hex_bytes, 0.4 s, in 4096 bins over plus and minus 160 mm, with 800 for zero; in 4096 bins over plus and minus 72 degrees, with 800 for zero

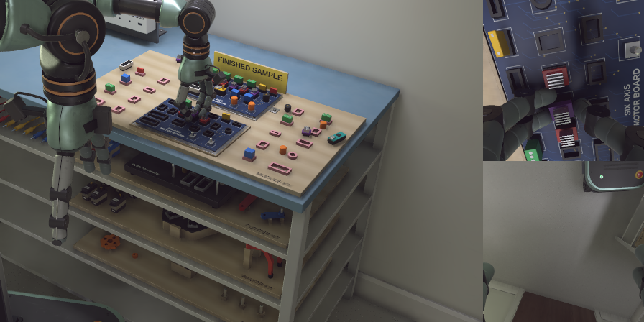R -175 515 676, 0 100 0, 13 0 99, 126, tips 0 -75 146, 12 74 147, -12 74 147. L -62 762 1337, -1 100 -1, -67 -1 -74, 16, tips 0 17 146, 12 -15 146, -12 -17 147. Base. Camera 1584, 4 55 83, 100 -6 0

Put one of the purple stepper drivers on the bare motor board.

8008008008008008000008008008008008008008008008007FE8017EE7E980382AE2D800800800800800800800800800800800800
